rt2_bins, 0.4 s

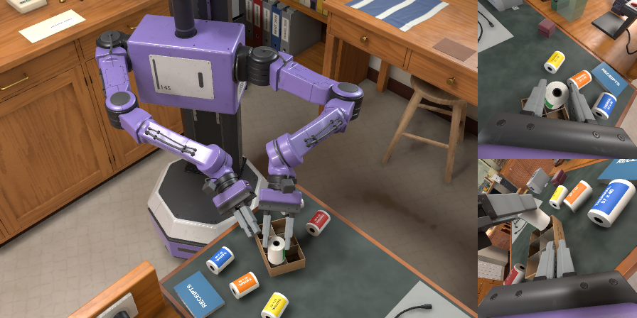R 602 328 41, 68 64 -36, 41 -74 -54, 7. L 669 398 103, 76 6 -64, 8 -100 0, 39. Camera 1348 504 1087, -67 -18 -72, -23 97 -3

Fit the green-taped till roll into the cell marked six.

0 128 128 128 128 128 128 233 128 128 134 128 128 128 170
